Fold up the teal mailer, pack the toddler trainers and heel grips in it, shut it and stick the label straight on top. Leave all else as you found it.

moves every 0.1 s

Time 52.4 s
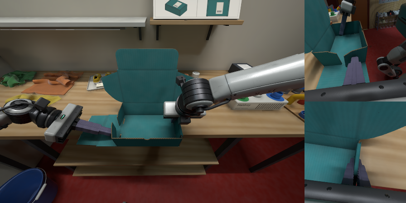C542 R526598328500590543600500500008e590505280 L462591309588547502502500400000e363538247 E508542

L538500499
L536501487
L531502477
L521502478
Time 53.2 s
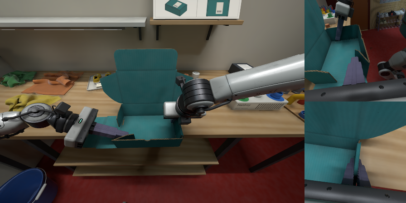C542 R525598328499590543600500502008e591505280 L474591306588547503503500400000e364540252 E508542

L446499506
L456500494
L479500495
hold
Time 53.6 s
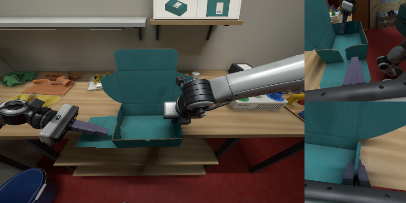C542 R525598328499590544600500502008e591505280 L457591307588547503503500400000e362536243 E508542

hold
hold
hold
L484499497502491494500e498492475
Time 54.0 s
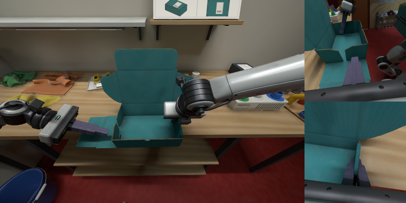C542 R525598328499590543600500502008e591505280 L457591307588547502503500400000e362536243 E508542

L468498492503482487500e498484450
R500500501 L465498483504479485500
L473501476504479485500
L480503470504479485500
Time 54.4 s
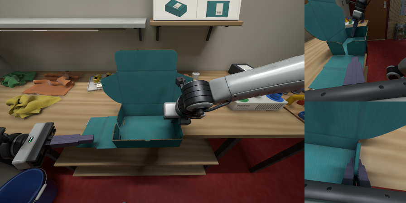C542 R525599328499590544600500502008e591505280 L445591302591530527528502404000e363530220 E508542

L484506466504481486500
L486521466503488492500
L488535471
L490539488
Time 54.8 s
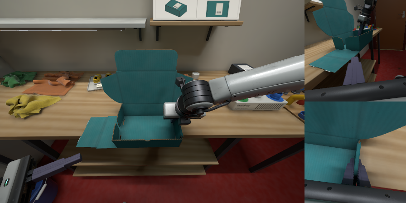C542 R525599328499590544600500502008e590505280 L437600286585513550551500414000e367533206 E508542

L492535507
L494521526
L495504537
L498486533498500503500
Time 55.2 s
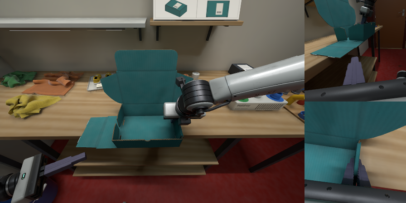C542 R525599328499590543600500502008e591505280 L434609295586514549549500413000e363540218 E508542

L501473523497500505500
L508467512496500506500
L514466507497500506500
L519473513502505508500
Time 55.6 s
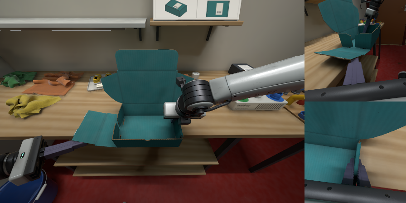C542 R525599328499590543600501501008e591505280 L437596302585523548549500413000e365532214 E508542

L521482523508511510500
L522489527512515511500
L521493525514516513500
L520496520516516514500
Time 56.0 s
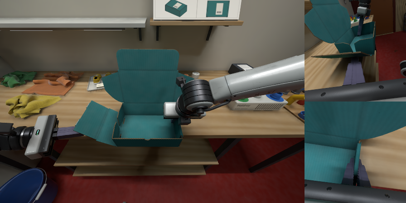C542 R525599328499590543600500501008e591505280 L446590312588533534528521406000e362533228 E508542

L519498516517517513510
L517498510517518513507
L516498504517519513515
L514498499517519513500
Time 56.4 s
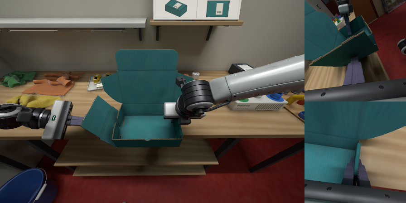C542 R526599328500590544600500501008e590505280 L454589317588544519495548412000e362536241 E508542

L512498496517520512526
L511499495516520511500
L510499497516520511518
L506495496517520511500
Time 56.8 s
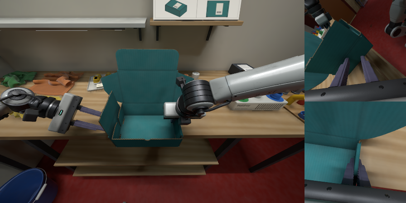C542 R525599328499590544600501501008e591505280 L459588316582556505461564433039e363538249 E508542

L502488497518518511514
L500481498518517512500
L500477500518518513517
L504479501517518514500
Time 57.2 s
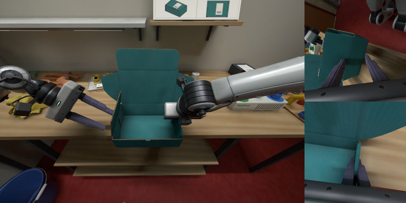C542 R525599328498590544600502502008e592505279 L459581315571570502434568467069e365538255 E508542

L509483503514517516517
L517494504511515518500
Re496500501 L521507505508513520509e525492551
L519522503503507522500
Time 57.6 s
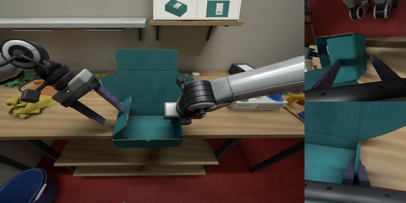C542 R525599328498590544600501502008e591505280 L465578317550587501413550496095e372536272 E508542

L513532500500502523486
L507534499499500525500
L501531500500500525460
L499524506507499518460
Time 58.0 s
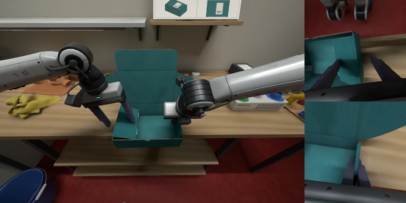C542 R525599328499590543600500502008e590505280 L468591318516599502401516498089e387533291 E508542

L498518512515498511461
L497513515519499506500
L496510517520499505500e501499501
L494510518520499505500
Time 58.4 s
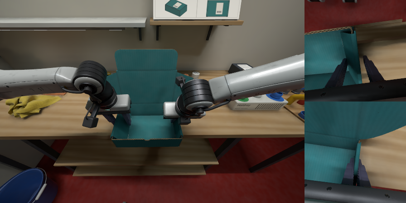C542 R525599328500590543600500501008e590505280 L467597323503596527400504498050e391533294 E508542

L494508517518499505460
L496505510511499503460
L499501504504500501470
hold
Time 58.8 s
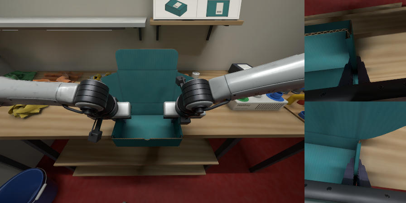C542 R526599329500590543600500500008e590505280 L466598328499590544400501498011e391534295 E508542

hold
hold
hold
hold
R499500516507499500508 L500501517506499500497
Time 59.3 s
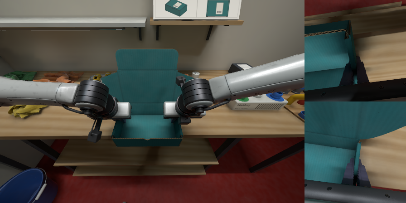C542 R526599329500590543600500500008e590505280 L466598328499590544400500499009e391534294 E508542

R499499531514499500500 L500500532513499500500
R499502539516499500500 L500503540515499500500
R500505542518499500500 L500506543516500500508
R500504543521500501500 L500505545519500500500
